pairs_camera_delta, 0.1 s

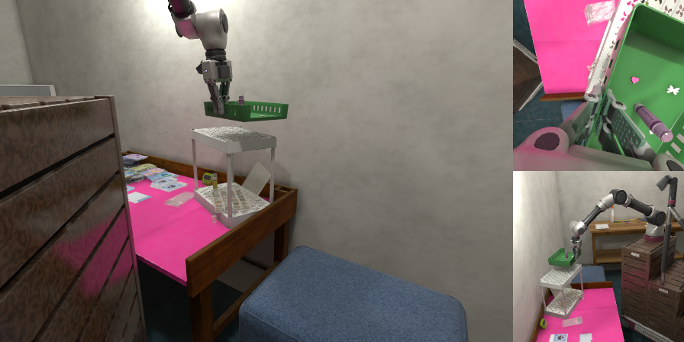R -117 -206 894, 5 94 34, 79 -25 56, 3. Camera 477, 1 -96 -29

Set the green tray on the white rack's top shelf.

position x=-33 y=-10 z=+44 rotation rx=+0.9 ry=+3.0 rz=+0.4 grip=-3
